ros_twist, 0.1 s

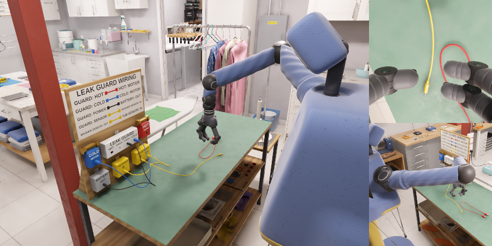R 656 -361 127, -1 1 -100, 96 -27 -2, 28, tips 0 -26 159, 15 25 160, -15 24 160. Base. Camera -22 801 843, 54 -74 -40, -81 -58 -2

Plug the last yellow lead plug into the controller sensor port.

twist: {linear: {x: -0.061, y: -0.172, z: -0.064}, angular: {x: 0.07, y: -0.05, z: -0.41}}
gripper: {position: 0.028}
thumb: {thumb_x: 0.000, thumb_y: 0.000, thumb_z: 0.000}
index: {index_x: 0.000, index_y: 0.000, index_z: 0.000}
middle: {middle_x: 0.000, middle_y: 0.000, middle_z: 0.000}
cmd_vel: {linear: {x: 0.000, y: 0.000}, angular: {z: 0.00}}
